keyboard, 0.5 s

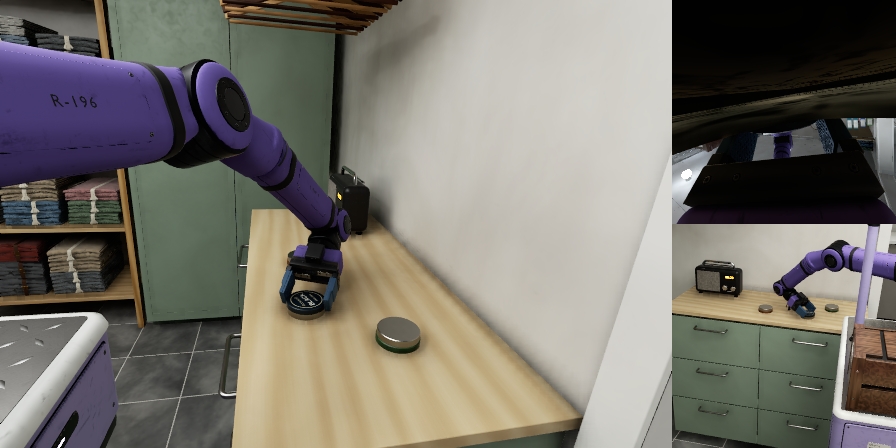R -39 330 590, -21 48 -85, 97 1 -24, 73. Camera 360, 2 30 95, 100 -5 0

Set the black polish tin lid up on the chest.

> r2 w1 z16
